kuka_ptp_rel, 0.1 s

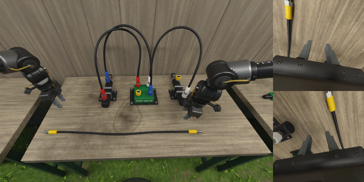R joints 101 43 -121 120 -59 -11 85, 467 -275 108, 13 7 -99, -97 21 -11, 40. L joints 100 46 -122 82 -63 16 40, 556 412 111, -3 -11 -99, 100 5 -3, 40. Torso joints 764. Base. Camera 129 -3 659, 68 -2 -74, -3 -100 0

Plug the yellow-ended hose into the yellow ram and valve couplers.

R: PTP_REL {A1 -0.07, A2 -1.96, A3 -1.13, A4 0.41, A5 -2.72, A6 0.11, A7 1.24}
L: PTP_REL {A1 0.14, A2 0.88, A3 -0.77, A4 4.34, A5 -1.46, A6 -4.35, A7 2.17}
